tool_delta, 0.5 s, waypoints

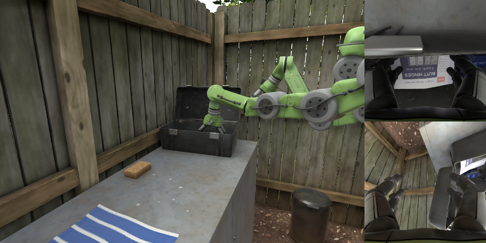R 416 195 1202, -36 82 44, -74 3 -67, 99, tips 18 -58 147, 18 58 147, -18 58 147, -18 -58 146. L 142 363 1082, -7 98 19, -92 -14 37, 100, tips 18 58 146, 18 -58 146, -18 -58 147, -18 58 146. Camera 427, -1 23 97, 100 3 0

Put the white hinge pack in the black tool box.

R500500500500500500501t500500500i500500500m500500500r500500500 L495512389500500500501i500500500m500500500r500501500
